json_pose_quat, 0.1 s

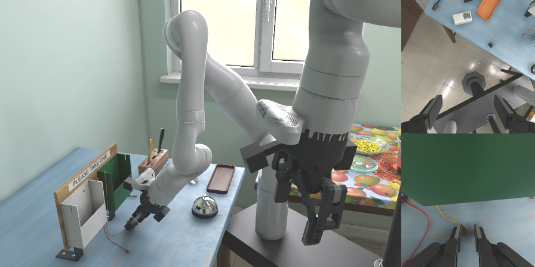R 418 -551 27, 30 -55 -78, -88 -47 0, 22. L 454 13 374, 4 -11 -99, -44 -89 8, 85. Camera 836 261 686, -59 -71 -39, -76 64 -1
{"right": {"position": [0.418, -0.551, 0.027], "rotation": [0.169, 0.810, -0.484, 0.284], "gripper": 0.022}, "left": {"position": [0.454, 0.013, 0.374], "rotation": [0.051, 0.973, -0.224, 0.033], "gripper": 0.085}}

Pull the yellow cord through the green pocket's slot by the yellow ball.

{"right": {"position": [0.418, -0.550, 0.027], "rotation": [0.169, 0.811, -0.483, 0.284], "gripper": 0.007}}
